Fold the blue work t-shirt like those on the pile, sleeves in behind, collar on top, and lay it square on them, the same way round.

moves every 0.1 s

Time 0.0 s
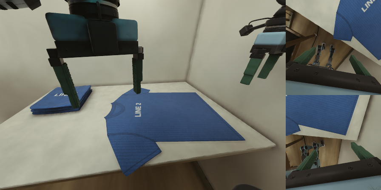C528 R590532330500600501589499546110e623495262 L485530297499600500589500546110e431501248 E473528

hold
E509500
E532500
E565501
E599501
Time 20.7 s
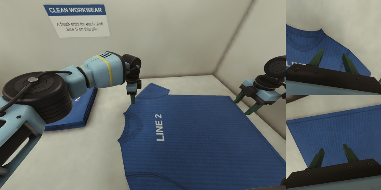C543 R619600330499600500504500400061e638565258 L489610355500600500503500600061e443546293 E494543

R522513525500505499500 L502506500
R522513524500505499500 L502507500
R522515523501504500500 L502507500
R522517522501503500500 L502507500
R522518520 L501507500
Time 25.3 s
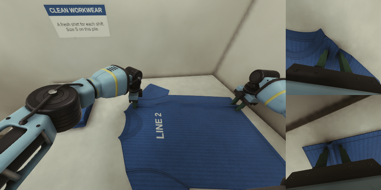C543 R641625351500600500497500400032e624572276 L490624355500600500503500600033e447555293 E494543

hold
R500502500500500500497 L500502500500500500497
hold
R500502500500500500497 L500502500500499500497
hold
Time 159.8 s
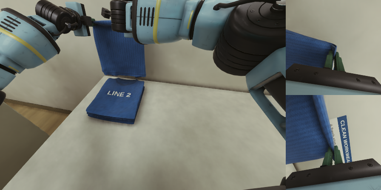C543 R491524400509517598501401517007e546516297 L440524408517517597502401517008e407541286 E494543

R502501523505499499500 L501502523505500500500
R502501521505499500500 L501502521505500500500
R502501519505499500500 L501501519504500499500
R502501517505499500500 L501501517504500499500
R502501514 L501500512
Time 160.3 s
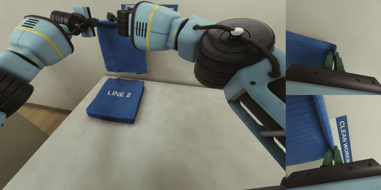C543 R492525411507509599501400509007e539525298 L441525419518509598501400509008e423539291 E494543

R501500511503500500500 L500501508502499500500
R500500506 L500500504
L500500501
hold
hold
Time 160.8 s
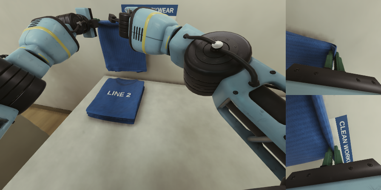C543 R492525414507507599501400507007e534528297 L442525421517508598501400508008e429537292 E494543

hold
hold
hold
hold
hold
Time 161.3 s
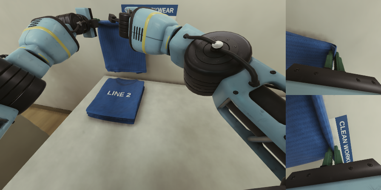C543 R492525414507507599501400507007e534528298 L442525421517508598501400508008e429537292 E494543

hold
hold
hold
hold
hold
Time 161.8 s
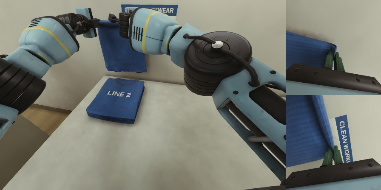C543 R492525414507507599501400507007e534528298 L442525421517508598501400508008e429537292 E494543

hold
hold
hold
hold
hold
hold
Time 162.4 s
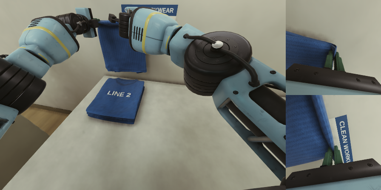C543 R492525414507507599501400507007e534528298 L442525421517508598501400508008e429537292 E494543

hold
L499500500
R500503500 L499503500
R500506499 L499507500
R501510499 L499510500
